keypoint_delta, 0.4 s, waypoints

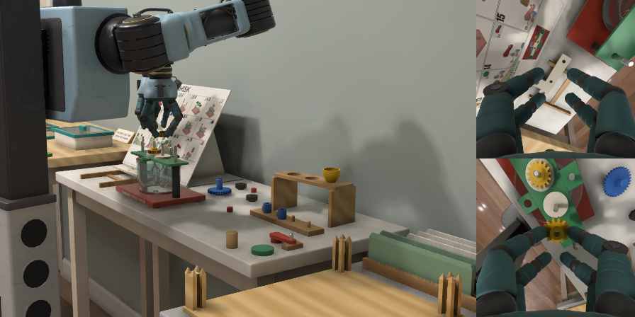R -192 248 1730, 0 100 0, 100 0 9, 23, tips 19 -18 131, 19 21 131, -19 13 129, -19 -13 129. L -240 258 1968, 1 100 0, -44 0 -90, 26, tips 18 21 131, 19 -21 131, -19 -21 131, -19 21 131. Base. Camera 430, 0 18 98, 100 0 0

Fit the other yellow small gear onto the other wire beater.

R500509500513501502484501500t500504499i500492498m500501500r500499500 L500500500498500496502500504t500500500i500500500m500500500r500500500 B500500500
